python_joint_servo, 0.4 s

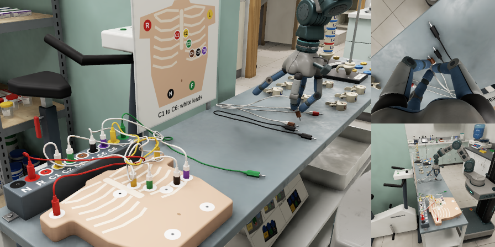R joints 77 -44 31 98 -5 48 -42, 464 -380 72, 8 2 -100, 97 22 8, 121, tips 0 -21 158, 10 0 153, 0 119 142, -10 0 154. Torso joints 546. Base. Camera 35 651 459, 58 -72 -39, -78 -63 0
arm.servo_j([1.352, -0.763, 0.542, 1.704, -0.093, 0.837, -0.741])
arm.gripper.move(0.121)
arm.move_thumb(0.000, -0.021, 0.158)
arm.move_index(0.010, 0.000, 0.153)
arm.move_middle(0.000, 0.119, 0.142)
arm.move_ring(-0.010, 0.000, 0.154)
torso.move(0.546)
base.move(0.000, 0.000, 0.000)

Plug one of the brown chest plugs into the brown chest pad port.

arm.move_index(0.000, 0.000, 0.148)
arm.move_ring(0.000, 0.000, 0.148)
